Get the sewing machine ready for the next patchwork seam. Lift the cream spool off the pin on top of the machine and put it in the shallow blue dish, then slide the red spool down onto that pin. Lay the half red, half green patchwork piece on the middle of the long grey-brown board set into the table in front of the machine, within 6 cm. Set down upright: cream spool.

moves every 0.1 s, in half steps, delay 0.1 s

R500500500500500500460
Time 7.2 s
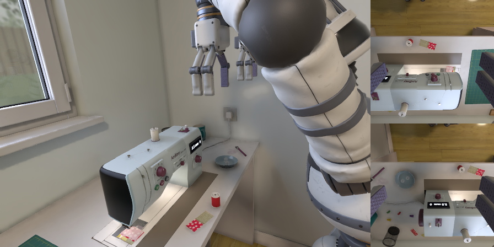C516 R555514429500600500450500413120e606485463 L518514371500600500451500413120e529490314

R492504500501498502460
R478508502501496504460
R453518504503492510500
R427526507504488515500
R409534507506486521460
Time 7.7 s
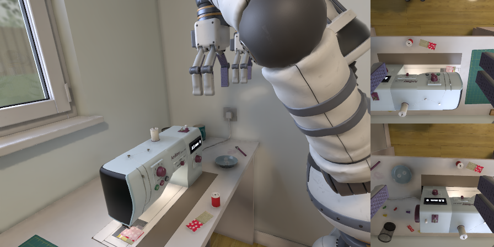C516 R548517429496600501454499411109e604486462 L518514371500600500451500413120e529490314

R401536507506484523460e458518499
R397536508507482525500e454522500
R395538509507482525500
R394538507507482525500
R396536506507484525500
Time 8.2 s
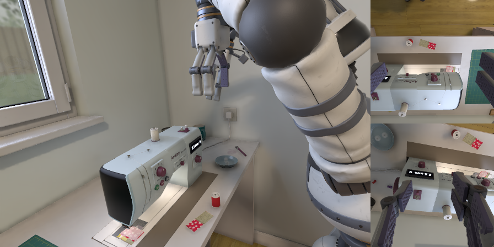C516 R520527432475597505469497405058e591491461 L518514371500600500451500413120e529490314

R396536506507482525500
R397536508507482525500e458532499
R395538509507482525500e456538499
R394538507507482525500e457538495
R397536508507484525500e459538492
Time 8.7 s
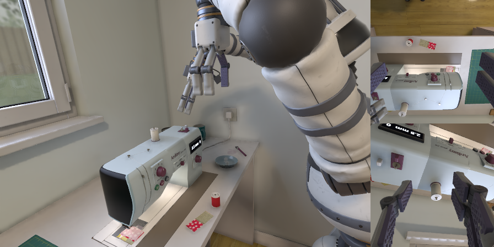C516 R497536434459591505483498401058e582497459 L518514371500600500451500413120e529490314

R403532507505484526500
R419528505504486522500
R441522505504490515500
R466510505
hold
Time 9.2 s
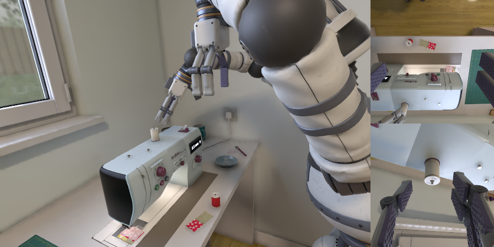C516 R477543435445583503495500400058e572506456 L518514371500600500451500413120e529490314

hold
hold
R498502501501500502490
R489514499
R480528501
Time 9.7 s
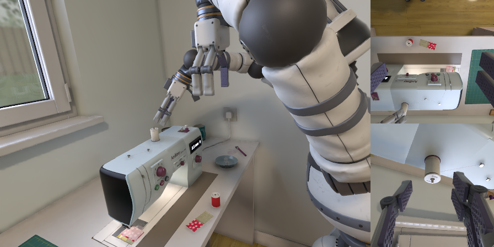C516 R476544436443582503495500400058e571507456 L518514371500600500451500413120e529490314

R469544502498498501500
R465548501
R471542499
R479530499501500502500
R490516501
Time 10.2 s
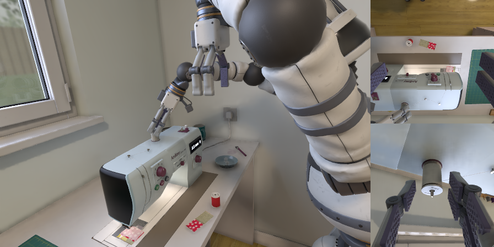C516 R469553436443582502496499400048e566513454 L518514371500600500451500413120e529490314

hold
hold
R500500500500500500476
hold
hold
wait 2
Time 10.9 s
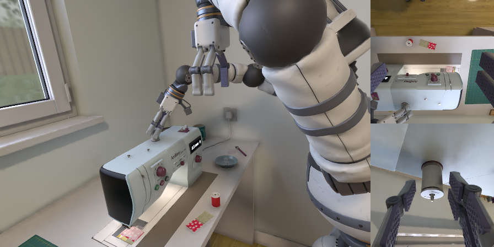C516 R468555436443582502496500400045e566514453 L518514371500600500451500413120e529490314

hold
hold
hold
R500498500500500500492
hold
hold
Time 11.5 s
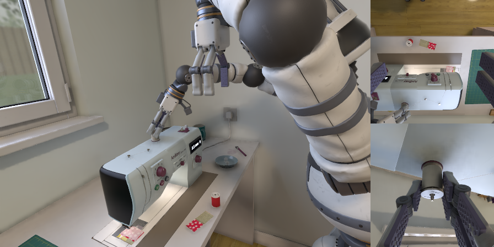C516 R468555436443582502496500400029e566514453 L518514371500600500451500413120e529490314

hold
R500486500
R500470500
R500452500
R499442498e496492476
R499436498
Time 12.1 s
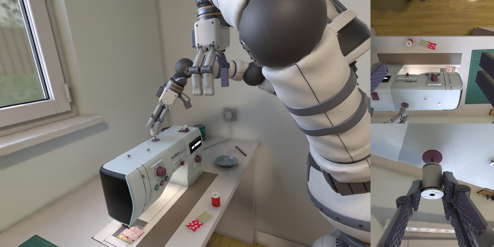C516 R468548436443582502496499400029e566513451 L518514371500600500451500413120e529490314

R502438499
R515450500501506502500
R532468502500512500500
R560488507500520500504
R585502509499528498500e563448560
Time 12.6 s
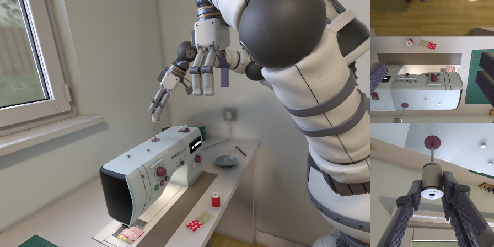C516 R472535436443582505490500401029e567508448 L518514371500600500451500413120e529490314

R604516512499536498500e575446557
R607522513499538498500e566454541
R602532519499540496500
R597536522499540496500
R590544526499542496500
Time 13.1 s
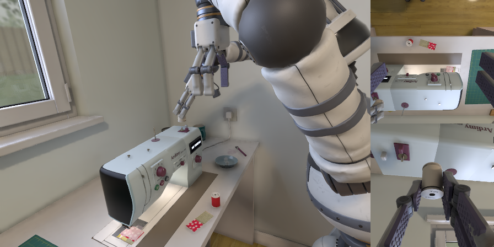C516 R497540439446581523460499408029e585495460 L518514371500600500451500413120e529490314

R584552530499542496500
R577558534499542496500e525490508
R571564535499540496500e515496509
R564570539499540496500e506500507
R557574543499540498500e499502502
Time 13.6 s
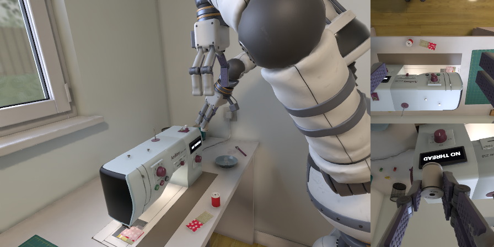C516 R519556448459582541428499430029e595490463 L518514371500600500451500413120e529490314

R553586546499542498500e489510505
R546588548499540498500e481516505
R540592550499540498500e470524506
R534596551499540498500e463532510
R526596551500536500500e459538511
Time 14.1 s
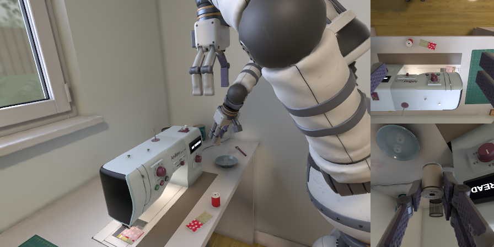C516 R530577459475582551410500457029e591493464 L518514371500600500451500413120e529490314

R519590551500532500500e461540510
R514572538500524500500e469534508
R509548525500516500500e479526507
R503520512e491514506
R501506504e496506501
